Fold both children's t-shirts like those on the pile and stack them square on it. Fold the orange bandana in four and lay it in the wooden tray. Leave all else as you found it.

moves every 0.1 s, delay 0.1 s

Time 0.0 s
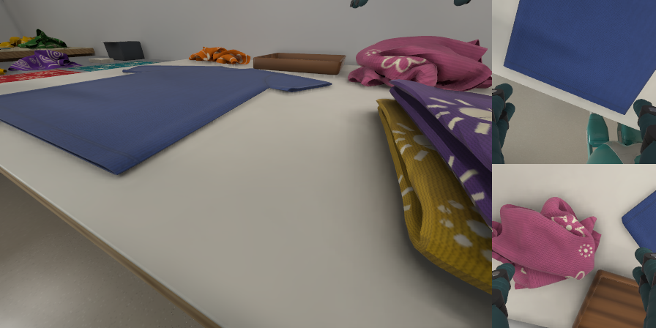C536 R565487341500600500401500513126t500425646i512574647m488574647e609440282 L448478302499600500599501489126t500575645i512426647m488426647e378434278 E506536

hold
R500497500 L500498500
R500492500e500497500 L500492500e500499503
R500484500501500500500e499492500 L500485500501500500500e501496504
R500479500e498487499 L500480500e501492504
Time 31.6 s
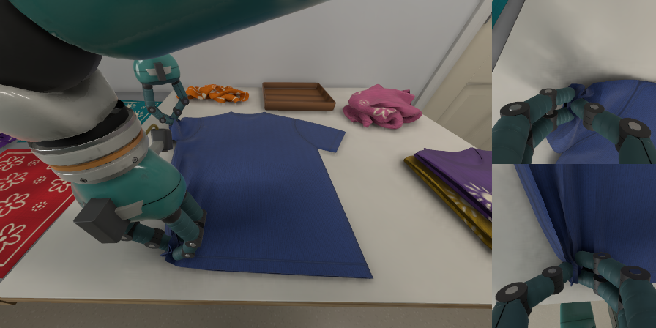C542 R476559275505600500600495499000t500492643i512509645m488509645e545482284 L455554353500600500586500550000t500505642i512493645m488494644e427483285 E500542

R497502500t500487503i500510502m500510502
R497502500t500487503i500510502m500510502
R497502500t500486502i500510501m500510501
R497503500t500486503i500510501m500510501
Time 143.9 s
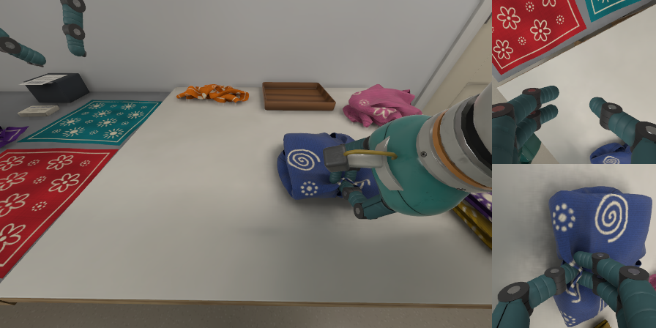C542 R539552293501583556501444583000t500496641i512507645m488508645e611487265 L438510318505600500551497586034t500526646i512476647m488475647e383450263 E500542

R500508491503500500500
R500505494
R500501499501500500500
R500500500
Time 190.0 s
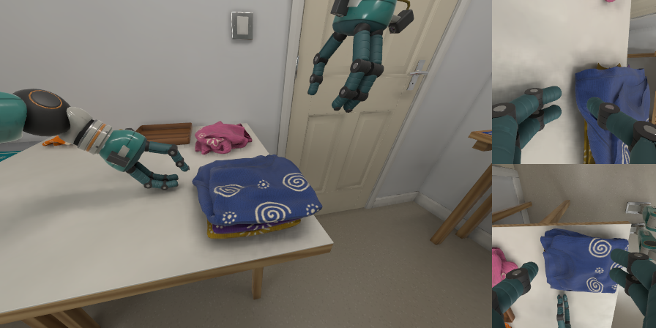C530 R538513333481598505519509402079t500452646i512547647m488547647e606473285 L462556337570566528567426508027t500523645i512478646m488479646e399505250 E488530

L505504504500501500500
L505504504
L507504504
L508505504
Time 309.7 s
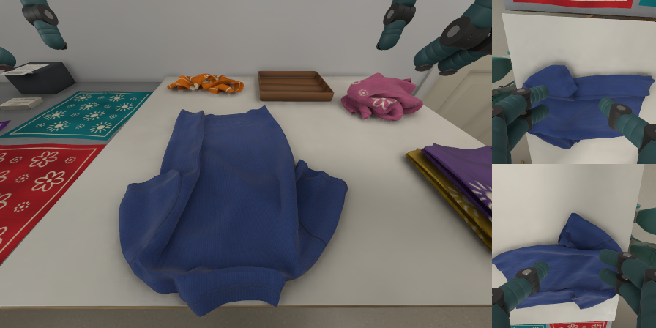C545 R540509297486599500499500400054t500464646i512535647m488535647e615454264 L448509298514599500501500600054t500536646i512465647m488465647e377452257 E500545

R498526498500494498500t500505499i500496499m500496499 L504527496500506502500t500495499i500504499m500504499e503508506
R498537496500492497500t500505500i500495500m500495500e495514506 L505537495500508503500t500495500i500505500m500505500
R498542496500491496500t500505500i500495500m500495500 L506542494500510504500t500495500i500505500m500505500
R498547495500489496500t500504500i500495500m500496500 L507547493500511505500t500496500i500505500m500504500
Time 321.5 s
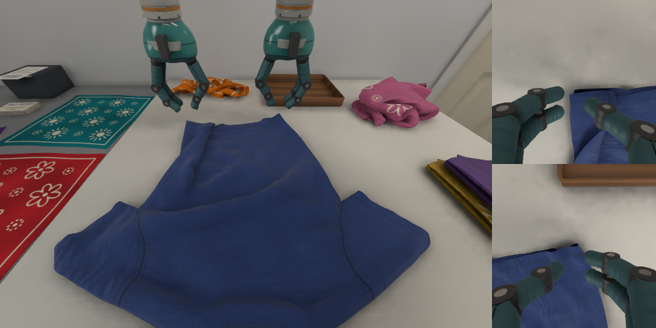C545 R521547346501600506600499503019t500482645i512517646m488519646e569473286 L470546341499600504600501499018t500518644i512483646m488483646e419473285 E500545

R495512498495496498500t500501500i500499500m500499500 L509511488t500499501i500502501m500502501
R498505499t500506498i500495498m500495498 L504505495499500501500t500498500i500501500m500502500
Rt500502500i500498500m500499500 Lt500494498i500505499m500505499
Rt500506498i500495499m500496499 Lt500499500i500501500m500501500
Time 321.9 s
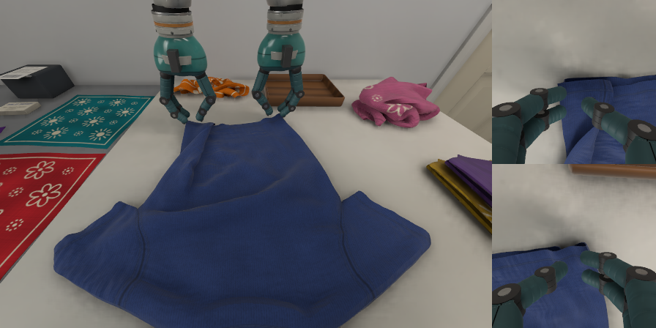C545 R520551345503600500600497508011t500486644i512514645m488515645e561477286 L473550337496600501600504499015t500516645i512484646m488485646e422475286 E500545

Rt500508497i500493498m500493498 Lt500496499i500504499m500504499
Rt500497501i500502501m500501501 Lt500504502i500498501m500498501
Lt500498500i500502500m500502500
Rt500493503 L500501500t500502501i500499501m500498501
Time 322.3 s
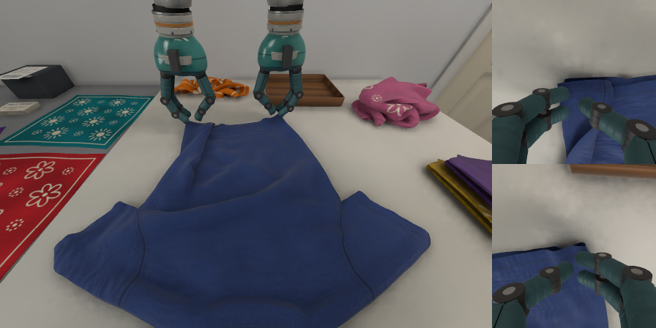C545 R520551345503600500600497508005t500489643i512511645m488512645e562477286 L473550337496600500600504499012t500515645i512486646m488487646e422475286 E500545

Lt500501501
hold
hold
R500504500 L500504499
R500508500 L500508499
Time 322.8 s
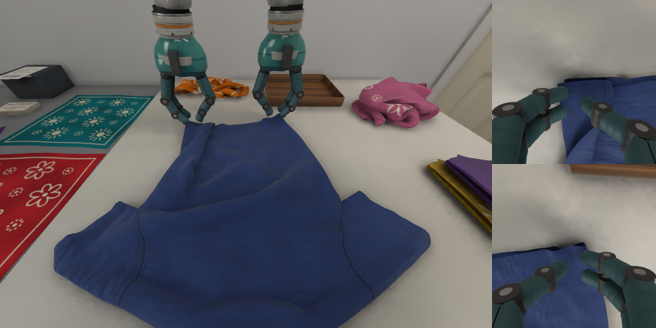C545 R520551345503600500600497508014t500484645i512515647m488515646e561477286 L473550337496600501600504499013t500516646i512486646m488485647e422475286 E500545

R499512500 L500511499
R499512500 L500511499
R500512500 L500511499
R500510500 L500509500
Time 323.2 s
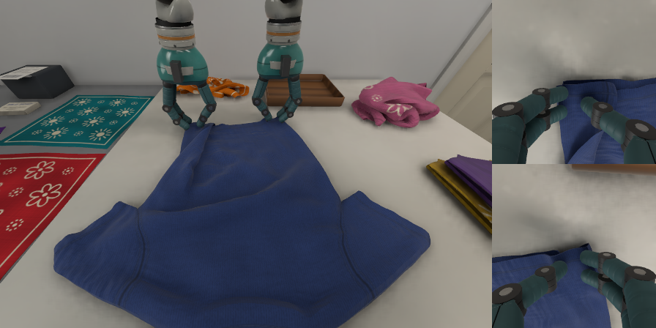C545 R519555345503600500600497508014t500484645i512515647m488515646e560479286 L473555336496600500600504499014t500516646i512486646m488485647e423477285 E500545

L500505500
R500502500
hold
hold
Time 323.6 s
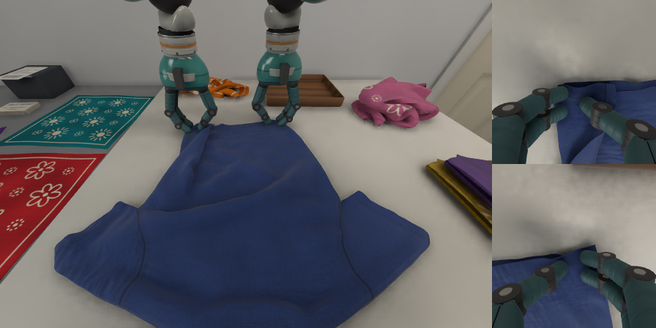C545 R519558345503600500600497508013t500484645i512515647m488515646e559481286 L473557337497600501600503499013t500515645i512486646m488485647e423479285 E500545

R503501500 L498502501t500502500
R505501501 L496502503
R506501502t500499501 L495502504t500502501
R507501502 L495502504
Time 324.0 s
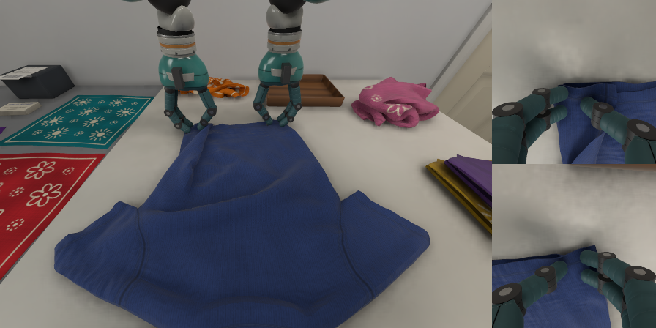C545 R521558345503600500600497508014t500484645i512515647m488515646e560481286 L472557337497600501600503499013t500516645i512486646m488485647e423479285 E500545

R508502502 L495502505
R509502503 L494503505
R509502503 L494503505
R510502503 L493503506
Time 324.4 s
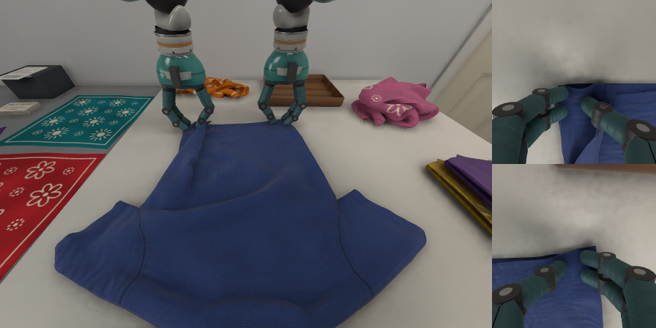C545 R523558346503600500600497508015t500483646i512515647m488515646e562480286 L471557339497600501600503499014t500516645i512486646m488485647e424479285 E500545

R511502503 L493503506
R513502503500500499500 L492503507
R513502503t500502499 L492503507
R513502503 L491503507t500499500
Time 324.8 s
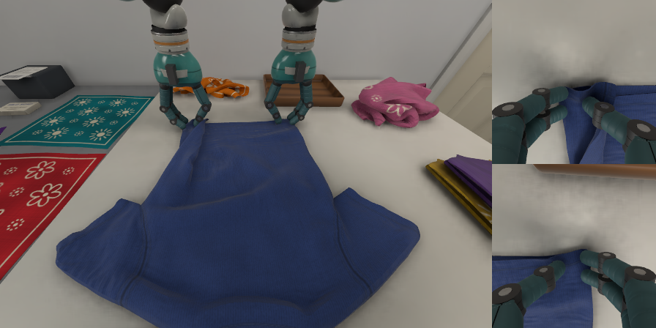C545 R527558347503600500600497508016t500482646i512515647m488515646e564480286 L469557342497600501600503499016t500518646i512486646m488485647e424479286 E500545

R513503504 L491503507t500498500
R512502504t500504499 L491504507t500497500
R512502503 L492504506
R512502503t500505498 L491504506t500496499
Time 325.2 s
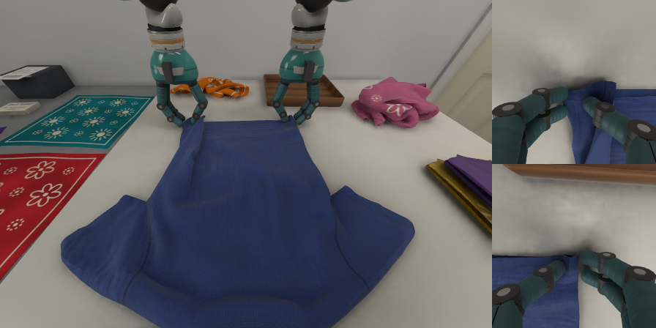C545 R532558348503600500600497508017t500481646i512515647m488515646e567480286 L466557345498600501600502499017t500519647i512486646m488485647e425479286 E500545

R511502503t500506498 L491504506t500495499
R511502503 L492504505t500495499
R511502502t500506498 L493503504t500495499
R510502502t500507498 L493503504
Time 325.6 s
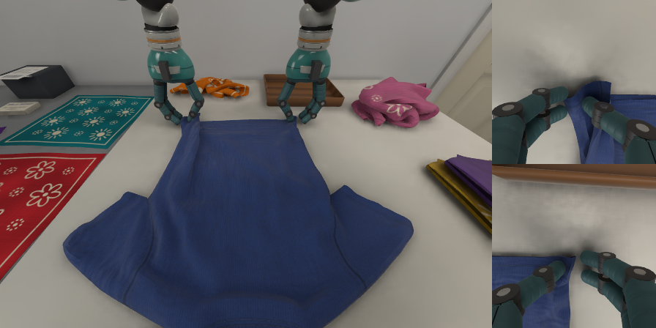C545 R536558348503600500600497508016t500482646i512515647m488515646e569480285 L464557347498600501600502499014t500516646i512486646m488485647e426479286 E500545

R509502502 L494503504t500496499
R506501502 L497501503t500499499
Rt500501500 Lt500501500
hold
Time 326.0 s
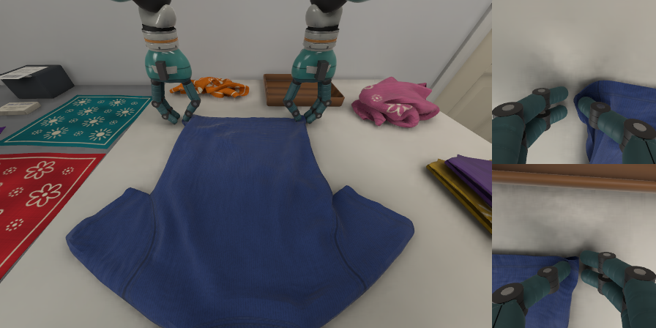C545 R538558349503600500600497508010t500488644i512515647m488515646e570480285 L462557348497600500600503499011t500513645i512486646m488485647e426480286 E500545

Rt500499501 Lt500502500
L500501500
Rt500498501
Rt500498501 Lt500501500
Rt500497501 L500502500
Rt500497501
Rt500497501 Lt500501501
Rt500497501
Rt500497501
Rt500497501
R500496500t500495501i500502500m500502500 Lt500502501
R499485500t500494501 L500500500
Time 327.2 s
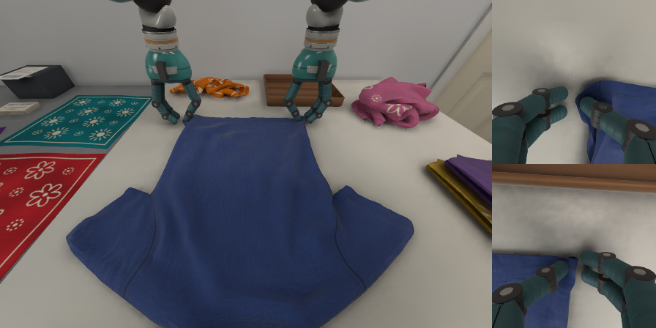C545 R538558349503600500600497508013t500484645i512515647m488515646e570480285 L462557348497600500600503499013t500515645i512486646m488485647e426480286 E500545

R499479500t500495500i500503500m500503500 L500499500t500503501i500499500m500499500
R498480499t500499500 L500498500
R497484497500501501500 L500498500
R495487496501503502500 L500497500
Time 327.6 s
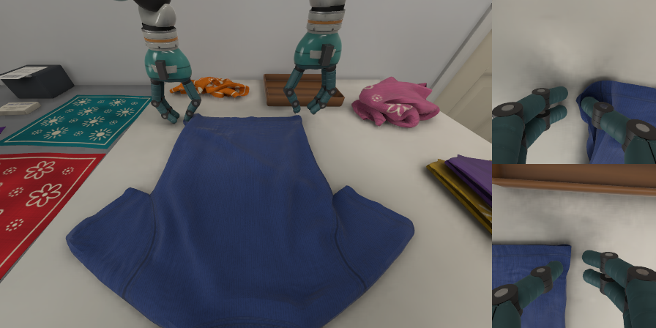C545 R538550349504600500600496508021t500479646i512517647m488517646e573476285 L462557348497600500600503499015t500517646i512485646m488485647e426479286 E500545

R492490494502503503500i500501500m500501500 L500497500t500500499i500499500m500499500
R488491491502503503500 L500497500t500499500
R482491487501504503500 L500497500t500500499i500499500
R477490484501505503500 L500497500
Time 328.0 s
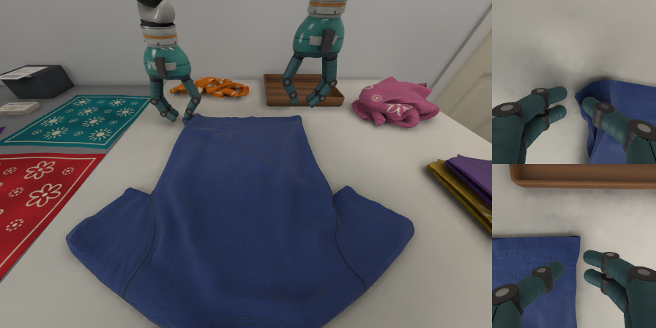C545 R534545346500600503600500503021t500480646i512518647m488518647e577473285 L462555348497600500600503499016t500518645i512484646m488484647e426479286 E500545

R473490481502505503500t500499500i500501500m500501500 L500496500t500501500i500499500m500499500
R469491478502505504500 L501496499
R465492474502505504500 L501496499
R461492472502505504500 L501497499
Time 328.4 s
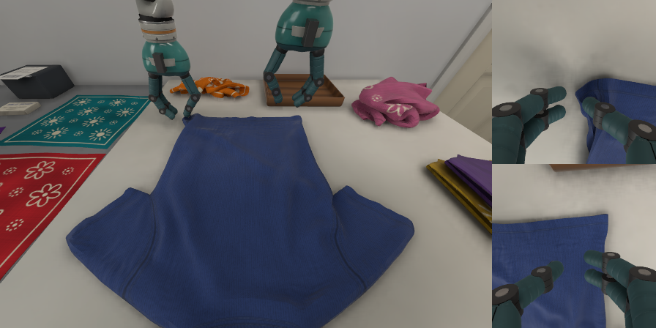C545 R522541338495600506600505496023t500480646i512519647m488519647e579470285 L462554348497600500600503499018t500518645i512483647m488483647e425478286 E500545

R458493470502505504500i500501500m500501500 L500497500t500501500i500499500m500499500
R457495468502505504500 L500496500
R458497469502506504500 L500496499i500499500m500499500
R460498470502506504500 L501496499i500499500
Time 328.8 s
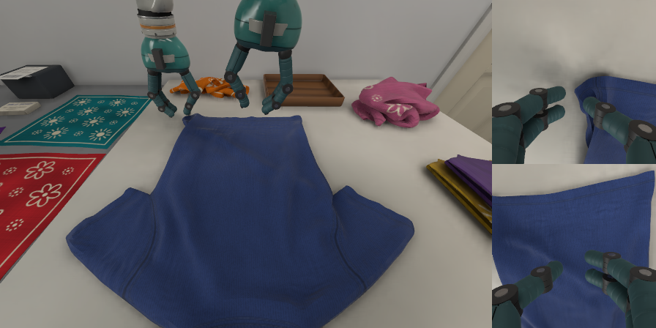C545 R504537325490599511599511489024t500479646i512520647m488520647e575470286 L462552347497600500600503499019t500519645i512483647m488483647e425477286 E500545

R463500472500506503500 L501496499t500501500i500499500m500499500
R465501473498506501500 L501496499501500499500i500499500
R466502474497507500500 L501497500
R467503475496507499500 L501497500
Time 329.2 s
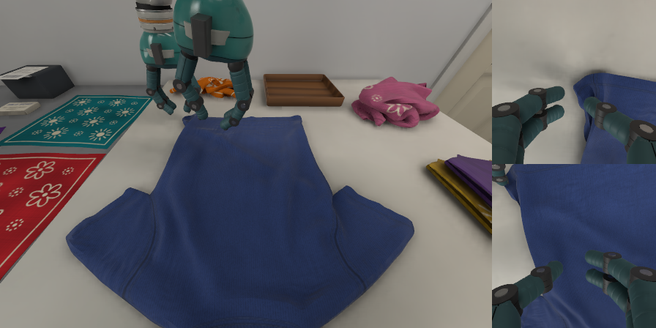C545 R487537313487598513597515479024t500479646i512520647m488520647e565470287 L463550347497600501600503499021t500520645i512482647m488482647e423475286 E500545

R469503476496506499500 L503497499501500499500i500499500m500499500
R471504476497505499500 L503497499
R472505477497505499500 L502497499501500499500t500501500i500499500m500499500
R473506479497506500500 L502497499
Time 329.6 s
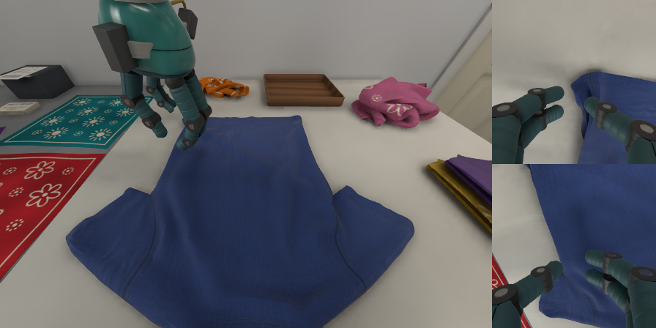C545 R473538302490599509594512470024t500479646i512520647m488520647e552472287 L464548347498600502600502499022t500520645i512481647m488481647e422475286 E500545

R474506480497505500500 L502498499
R476506481497504499500 L503498499501500500500
R478506482498504499500 L503498499
R480507483498504500500 L502498499501500499500
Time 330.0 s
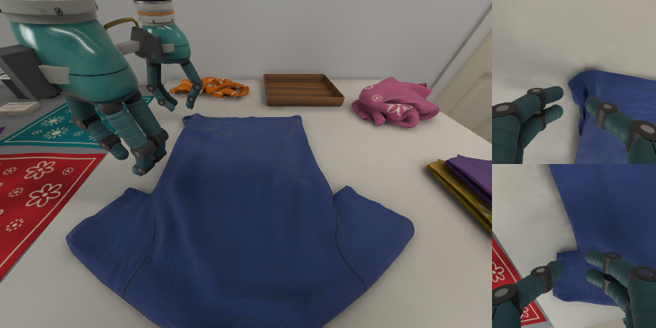C545 R461541293491600504592510462024t500479646i512520647m488520647e540474284 L465547346499600504600501499023t500521645i512480647m488481647e421474286 E500545

R481507484498504500500 L502498499i500499500m500499500
R482507484498504499500 L502498500
R483507485498504499500 L502498500
R483508486498503500500 L502499499501500499500
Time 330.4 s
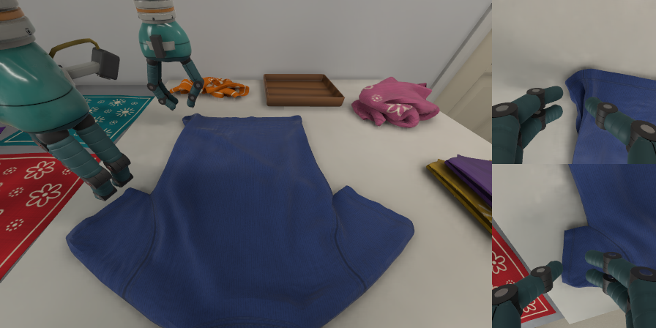C545 R451544285493600502589507455024t500479646i512520647m488520647e528477280 L466546346500600505600500499024t500521646i512480647m488480647e421473285 E500545

R487506489499502500500 L502499499
L500500500500500500500
L500500500
hold
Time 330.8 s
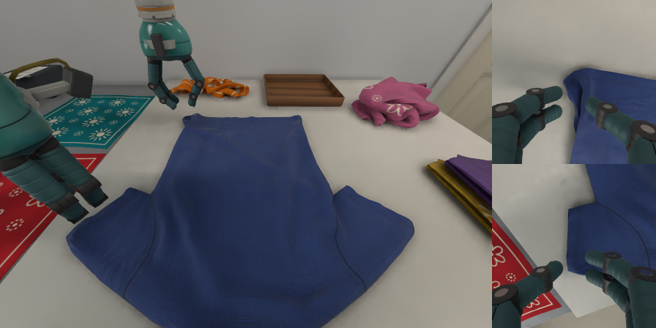C545 R447546281493600501588506453024t500479646i512520647m488520647e525478278 L466546346500600505600500499024t500521645i512480647m488480647e420473285 E500545

L500500500
hold
hold
L500499500
hold
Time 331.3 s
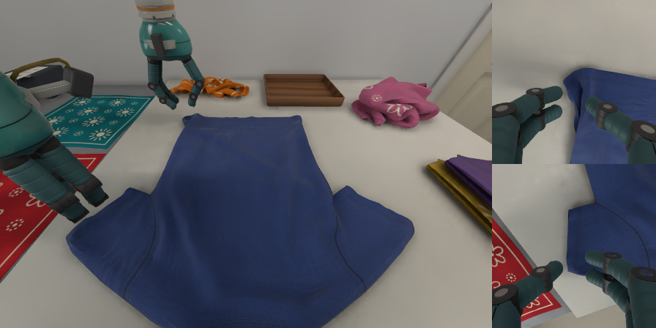C545 R447546281493600501588506453024t500479646i512520647m488520647e525478278 L466546346500600505600500499024t500521645i512480647m488480647e420473285 E500545

hold
hold
R501507497499500497500 L501506503499500501500i500501500m500501500
R501512495498500495500 L502512505498500502500
R501509495499500496500 L502510503498500501500e513502503
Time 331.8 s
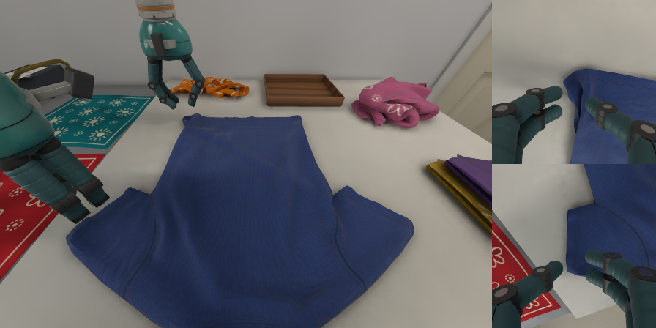C545 R447548280496600499588503453024t500479646i512520647m488520647e523479277 L467547347499600504600501499024t500521645i512480647m488480647e423475286 E500545

Le506493502
R500500500
R500504499500500499500i500499500m500499500 L500504501499500501500t500498499i500502499m500502499e507496502
R501510496499500496500 L501511503498500502500t500494498i500505498m500505498
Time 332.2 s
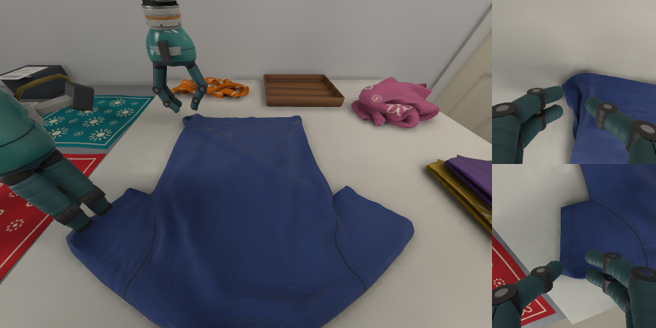C545 R448550280499600499588501453024t500479646i512520647m488520647e522479277 L467549347499600503600501499023t500521646i512480647m488480647e425473286 E500545

R502510496499500495500 L502510504498500502500t500498499i500502499m500502499
R501505498 L501505502t500495499i500504499m500504499
R500501499 Lt500493498i500506499m500506499
Lt500492498
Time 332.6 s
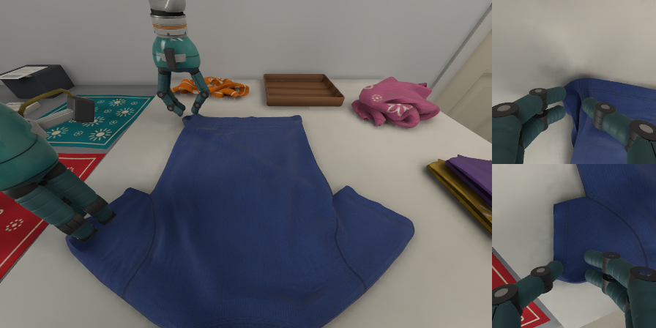C545 R448553278504600498588496453023t500479646i512519647m488519647e519481275 L468552348497600500600504499017t500517644i512484645m488484645e430474287 E500545

Lt500504502i500497502m500497502
Li500494502m500494502
L500501500
R500503500 L500503500
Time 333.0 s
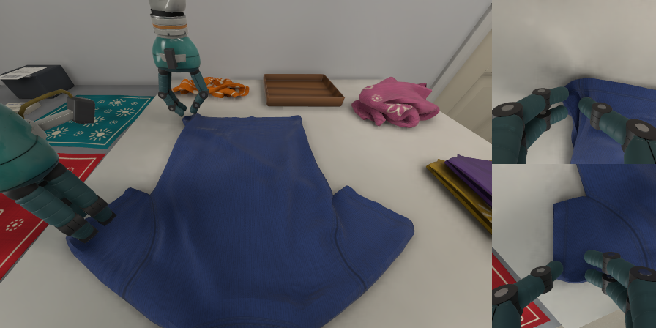C545 R448553278504600498588496453023t500479646i512519647m488519647e519481275 L468552348496600500600504499014t500516645i512485646m488485646e430474287 E500545

R500506501 L500506500
R500508501 L500508501t500501500
R500509500 L500509501
R500508499 L500509500
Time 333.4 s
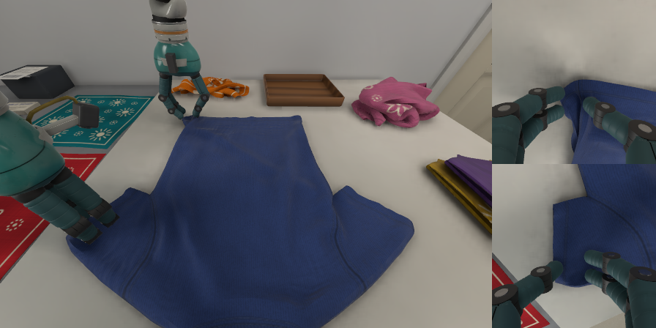C545 R448555278504600498588496453023t500479646i512519647m488519647e519482274 L467555348497600500600503499020t500519646i512482647m488482647e431476287 E500545

R500507500 L500508500
hold
Rt500499500
hold
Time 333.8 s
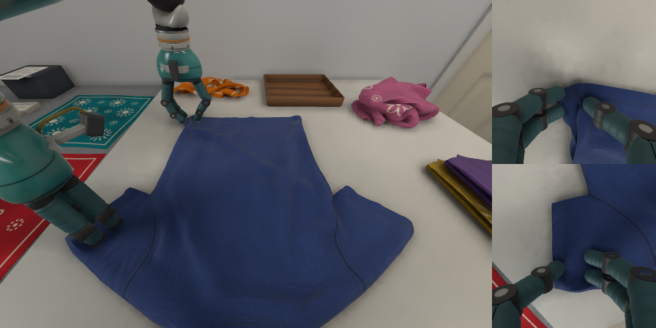C545 R448558279503600498588496453022t500480645i512519647m488519647e519483274 L468557349497600500600503499020t500518645i512482647m488482647e432477287 E500545

R500502500
Rt500499500i500499500 Li500501500m500501500
R501502500t500504499i500496499m500497499 Lt500497499i500503499m500504499
R501502499t500508498i500493498m500493498 L500502500t500493498i500506498m500507498
Rt500513495i500489496m500489496 Lt500488495i500510496m500510496
R502502500t500513495i500489496m500489496 L500502500t500487495i500511496m500511496
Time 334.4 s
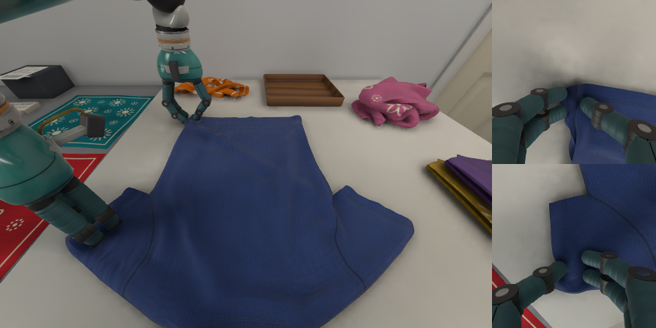C545 R448558278503600498588496453013t500485644i512515646m488516645e519483274 L468558348497600500600503499011t500514644i512486645m488486646e432477287 E500545

R502501500t500510496i500491497m500491497 L501501500t500490496i500509497
Rm500494499 Lm500506499
R501499499t500505499i500496499 L501500500t500494498i500505499
R501500499i500495499m500495499 L501501500m500506498
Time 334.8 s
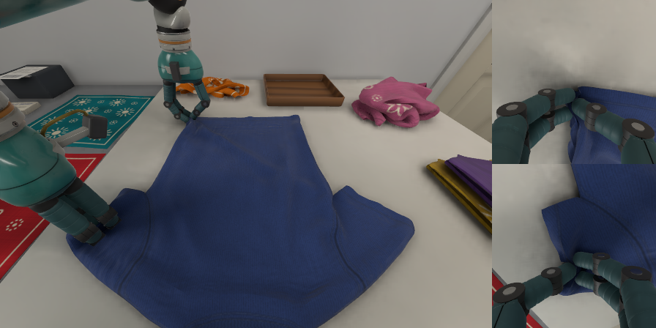C545 R449558278503600498588496453000t500494640i512507643m488508643e519484274 L468558348497600500600503499000t500506641i512493643m488492644e433478287 E500545

R501501499t500506499 L502501500t500493498i500505499m500507498
Rt500506498i500494498m500494498
R501500500t500507497i500494498 Li500506498
R502500499t500507497i500493498m500493498 L501501500t500492497i500507498m500508497
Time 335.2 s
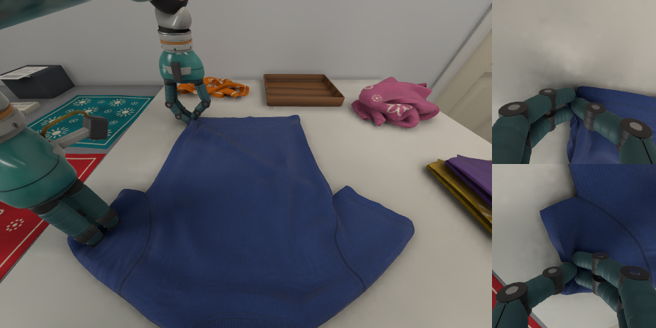C545 R449558278503600498588496453000t500494642i512507644m488508644e520484274 L469558348497600500600503499000t500506642i512493644m488492645e433478287 E500545

L502501500m500509497
R501501500
R501501500t500508496i500493497m500492497 L501502500t500491496i500507497
L501502500i500508497m500510496
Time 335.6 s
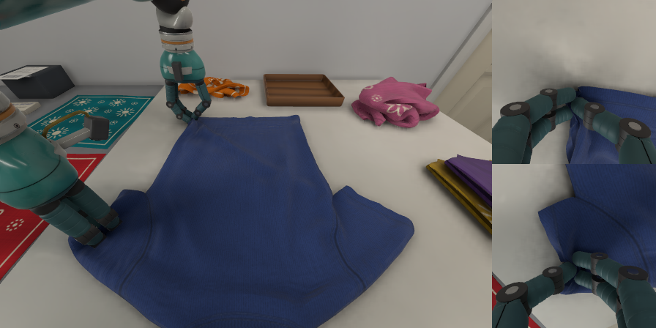C545 R450558277503600498588496453000t500494642i512506644m488507645e520484275 L469558349496600500600504499000t500506642i512494645m488492645e434478287 E500545

R501501500i500493497
R501501500
hold
Rt500509496
L501501500
R501498500 L501499500
R501494500 L501496500
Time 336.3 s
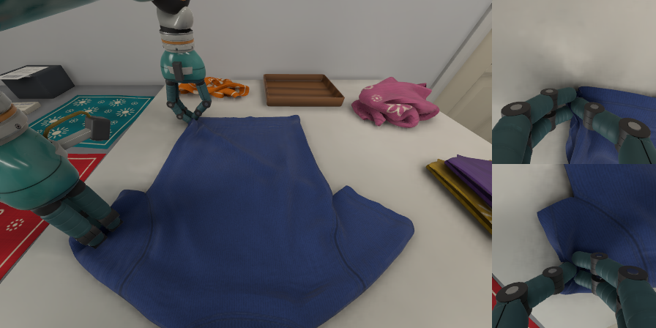C545 R450558277503600498588496453000t500494642i512506644m488507645e521484275 L469558349496600500600504499000t500506643i512494645m488492645e434478287 E500545

R501491501 L501493500
R501490500i500492497 L501491500t500490496
R500491499 L500491500m500511496
R500493500 L500493500i500504498
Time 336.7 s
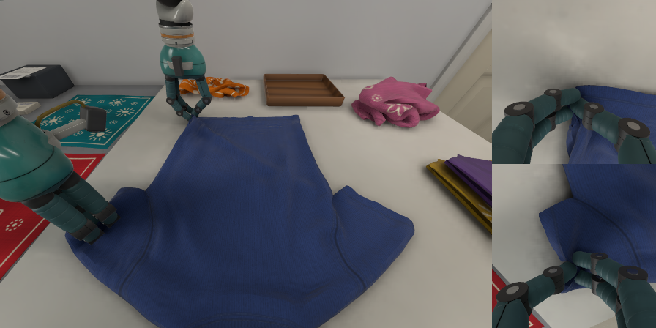C545 R451554277503600498588496453000t500494642i512506645m488507645e522481276 L470555348496600500600504499000t500505643i512498643m488492646e433475287 E500545

L501497500t500490495m500512495
Li500505498
R500500500 L500500500
hold
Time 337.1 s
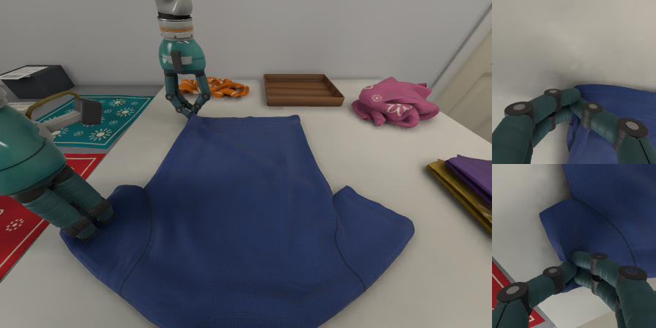C545 R451553277503600498588496453000t500494642i512506645m488507645e522481276 L470553348497600500600503499000t500505643i512498643m488492646e433475287 E500545

R500499500
R502496500500499501500 L500499500501500501500
R503493500500498503500 L500498500502500502500m500513495
R504492500500497504500 L501497500502500502500
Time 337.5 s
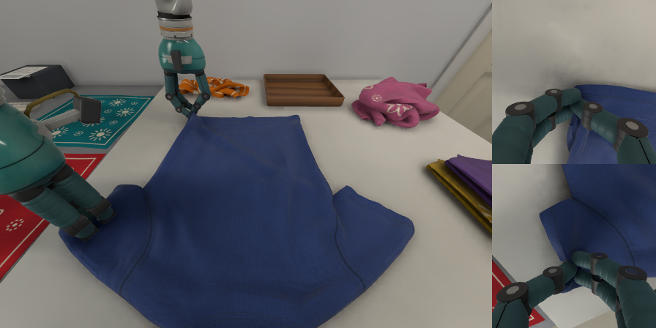C545 R451552277503600498588497453000t500494642i512506645m488507645e523480277 L470553348496600501600504499000t500505643i512499643m488492646e433475287 E500545

R504492500501497505500 L501497500502500502500
R505491500501497505500m500492497 L501497500502500502500
R506491500500497505500 L501497500503500502500
R507491500500497505500 L502497500503500502500
